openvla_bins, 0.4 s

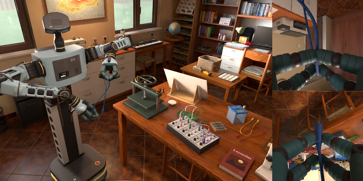R -241 154 1146, 63 62 46, -4 -57 82, 5, tips 19 -9 131, 19 12 131, -19 5 130, -19 -5 130. L -142 -56 1043, 3 85 -53, 100 -1 4, 0, tips 19 4 109, 19 -7 109, -19 -6 129, -19 7 129. Base. Camera 1730, 0 -88 -47

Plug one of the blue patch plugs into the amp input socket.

128 128 128 128 128 128 0 128 128 128 128 128 128 128 128 128 128 128 128 128 128 128 128 128 128 0 128 128 128 128 128 128 128 128 128 128 128 128 137 124 133
